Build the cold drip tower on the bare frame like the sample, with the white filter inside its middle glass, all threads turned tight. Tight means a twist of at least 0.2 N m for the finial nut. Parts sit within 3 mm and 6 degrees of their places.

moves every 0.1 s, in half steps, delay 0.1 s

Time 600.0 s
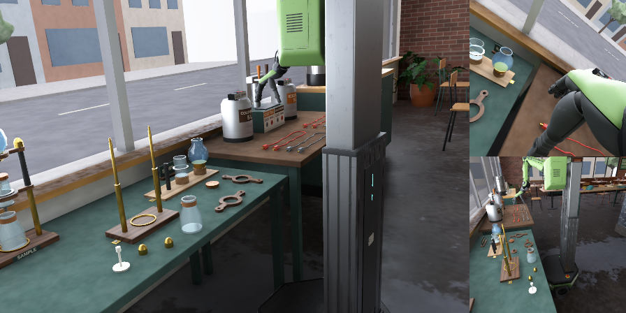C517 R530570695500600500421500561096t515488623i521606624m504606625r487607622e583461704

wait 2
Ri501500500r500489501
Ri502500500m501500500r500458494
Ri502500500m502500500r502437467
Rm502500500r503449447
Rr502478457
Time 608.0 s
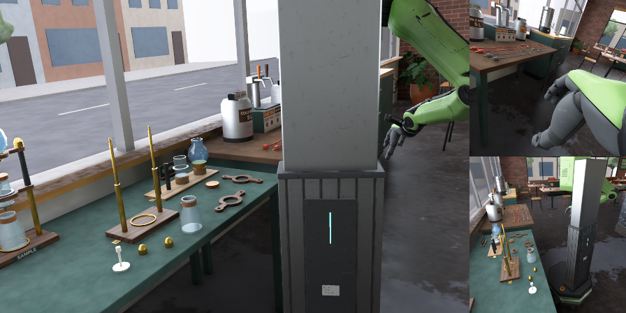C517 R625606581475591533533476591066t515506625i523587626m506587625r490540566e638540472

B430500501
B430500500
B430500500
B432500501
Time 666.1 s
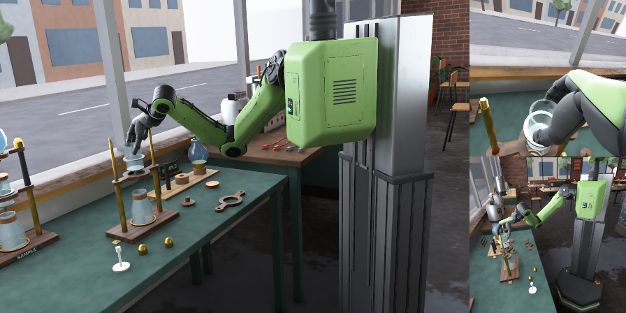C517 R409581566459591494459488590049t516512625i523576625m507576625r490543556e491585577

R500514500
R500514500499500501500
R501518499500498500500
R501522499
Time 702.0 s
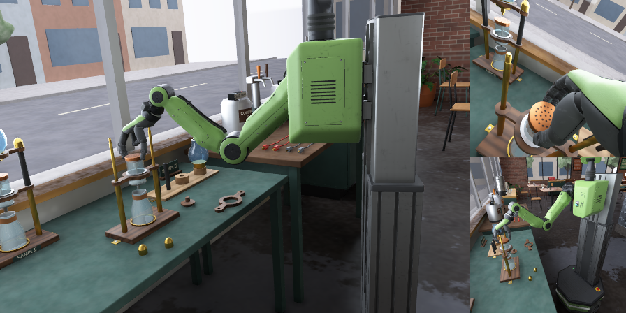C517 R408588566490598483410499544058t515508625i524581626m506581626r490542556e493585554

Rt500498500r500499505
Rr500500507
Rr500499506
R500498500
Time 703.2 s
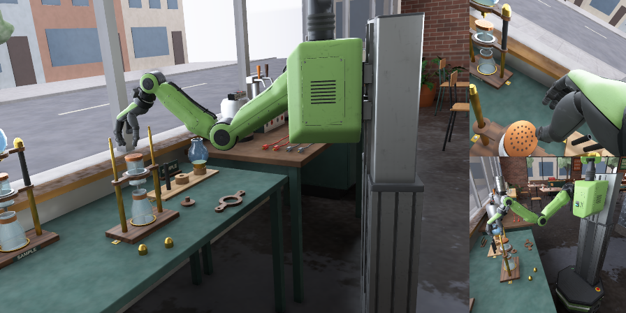C517 R401579580495599484415504552040t515519625i524574626m506574626r490540566e485572563

R488512597504518493500t501507499i499496499m500496499r500500498
R499518596504516496500t500501500i499500500m500501500r501500500
R511526596506516497500i500501500m500501500
R519530593506516497500r500500501
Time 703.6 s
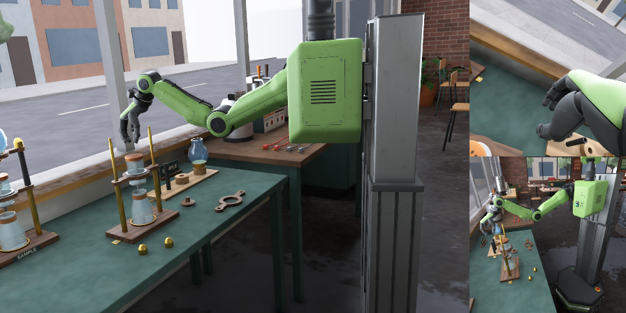C517 R400582598497599487422506562035t515522624i523572625m506572625r490540565e484566570

R526532591506516497500
R531534590507516495500t500499500
R536536586507514498500
R537534585507514498500
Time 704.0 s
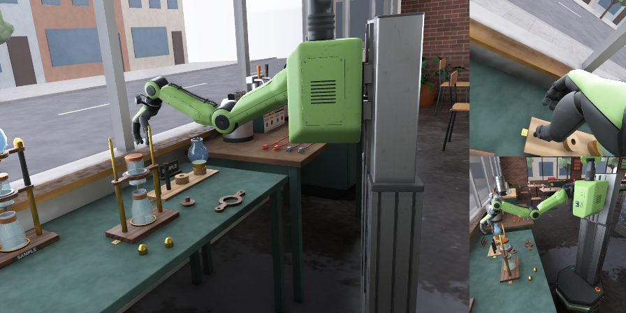C517 R406589618499600491430506571037t515521624i524573625m506573625r490540566e488565579

R540534584507516498500
R541534583507516498500
R539530576507514498500
R536526568506512500500
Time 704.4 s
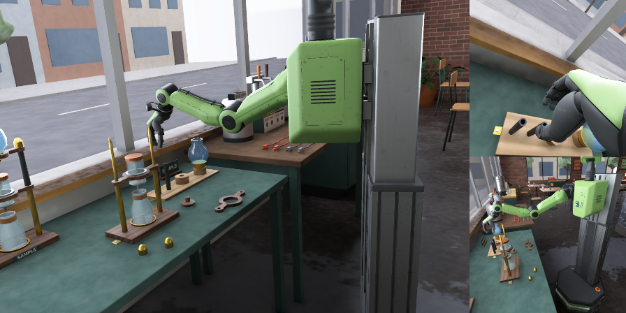C517 R416598638500600497439502579038t515520624i524573625m506573625r490540566e495566589

R530522557506510500500
R526518545504508501500
R519512533503506500500
R512508522503504500500
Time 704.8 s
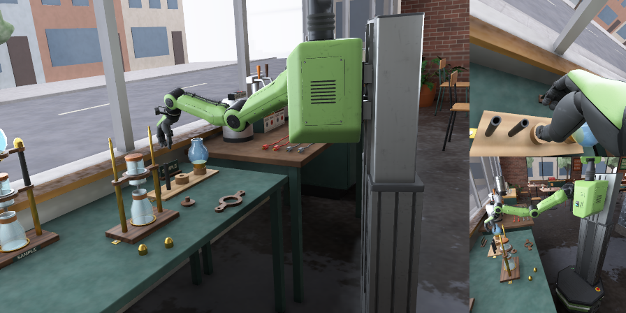C517 R421602648500600500444500583038t515520624i524573625m506573625r490540566e498567592

R506502511
R503502503
hold
hold
B500500501
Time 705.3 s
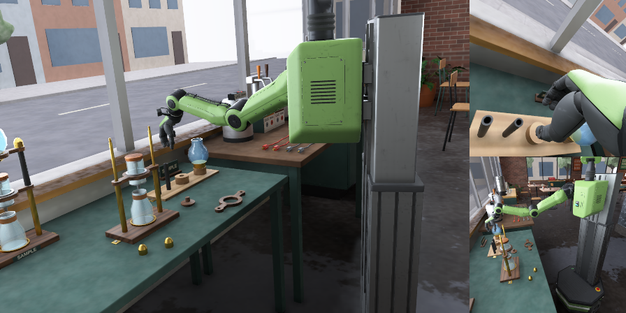C517 R422602650500600501445499584038t515520624i524573625m506573625r490540566e499567593

B500500507
B500500516
B500500519
hold
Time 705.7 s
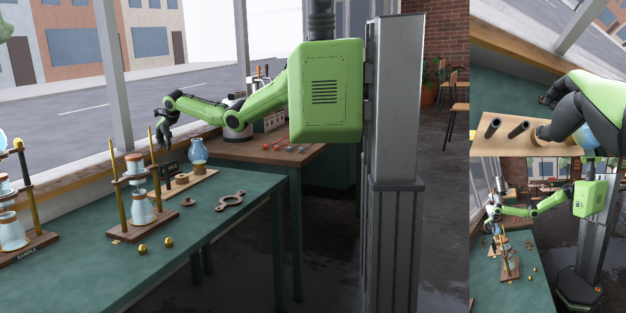C517 R418602646500600500443499582038t515520624i524573625m506573625r490540566e497567592

hold
hold
hold
hold
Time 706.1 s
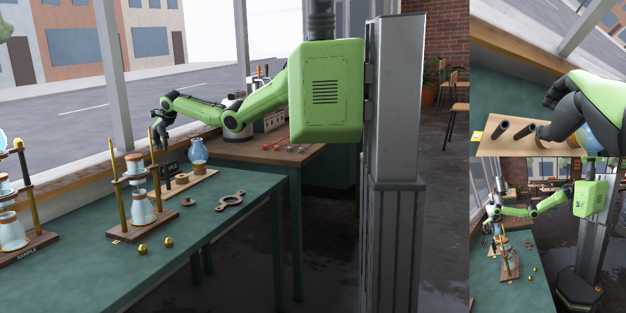C517 R416602645500600500442499581038t515520624i524573625m506573625r490540566e496567591

hold
R501510501
R504524504500502500500
R507534504
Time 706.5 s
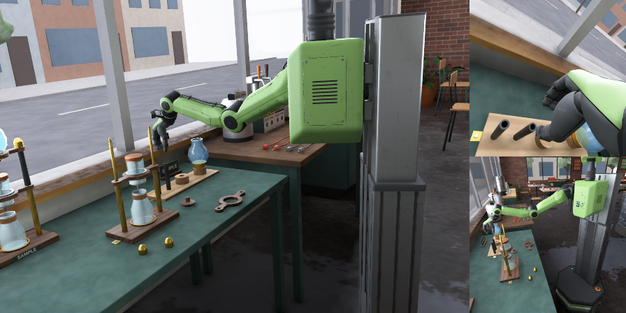C517 R416604645500600501442499581038t515520624i524573625m506573625r490540566e496567591

R507538504499502499500
R504532504
R501522501
R501512499
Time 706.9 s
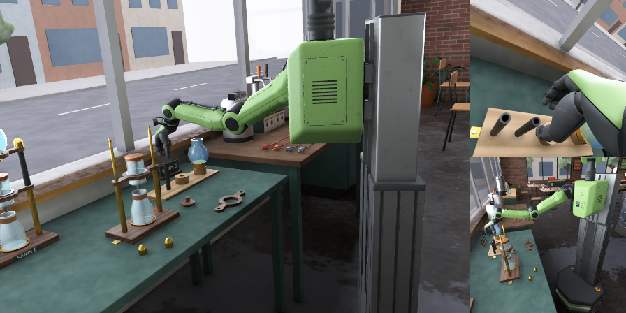C517 R418612646500600500443500582038t515520624i524573625m506573625r490540566e497569590

hold
R499500499
hold
R500502500
R500512500500498500500
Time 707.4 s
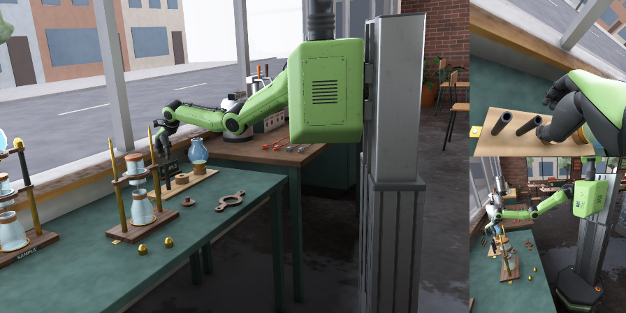C517 R417612646500600500443500582038t515520624i524573625m506573625r490540566e497569590

R500526500
R500542500500496500500
R500554500
R500554500500496500500
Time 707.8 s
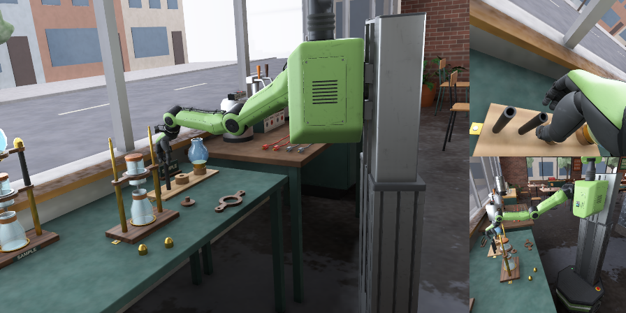C517 R417621646500600500441500581038t515520624i524573625m506573625r490540566e496569589

R500546500501496501500
R500532500501496501500
R500522500
R499510499500498500500
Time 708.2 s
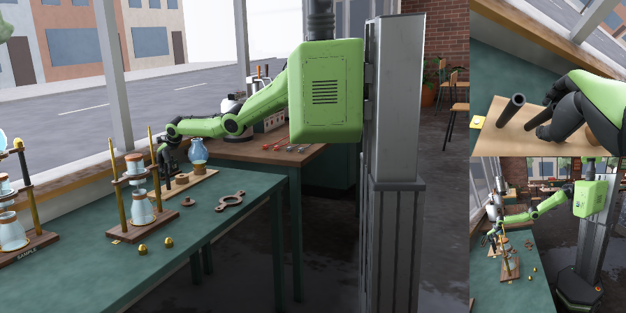C517 R417629646500600500439500579038t515520624i524573625m506573625r490540566e495569588

hold
hold
Rt500504500i500497500m500496500
Rt500505500i500496500
Rt500505500m500496500
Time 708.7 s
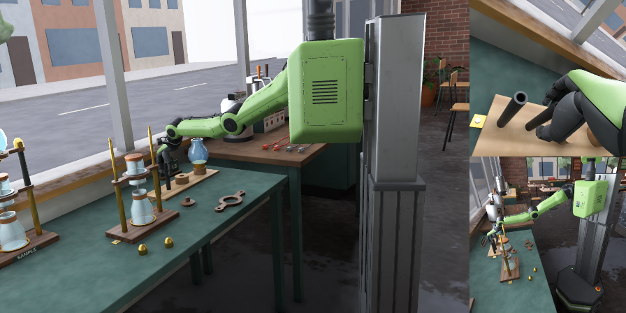C517 R417629645500600500438500579034t515522624i524571625m506571625r490540566e495569588

Rt500504500i500496500m500496500
Rt500504500i500496500m500496500
Rt500504500m500496500
Rt500504500i500496500m500496500
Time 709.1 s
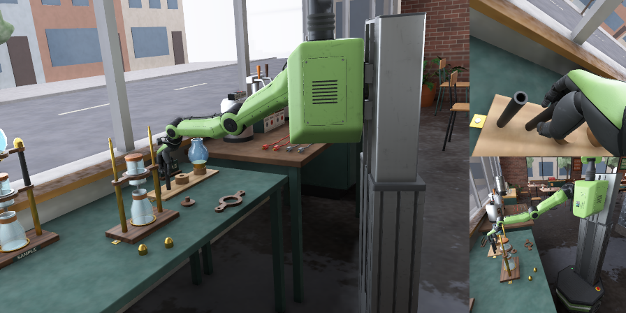C517 R417629645500600500438500579025t515527624i524567625m506567625r490540566e495569588

Rt500504500i500496500m500496500
Rt500504500i500496500m500496500
Rt500504500i500496500m500496500
Rt500504500i500496500m500495500
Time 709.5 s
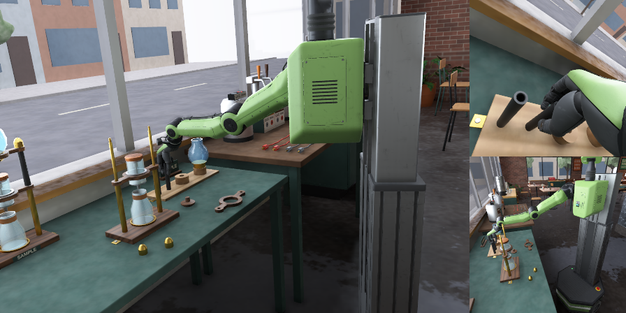C517 R417629645500600500438500579015t515532624i524562625m506562625r490540566e495569588

Rt500499500i500496500m500501500
Rt500503499i499500500m500499499
Rt500508497i499499499m500497498r500500498
Rt500507498i500500499m500497499r500500497
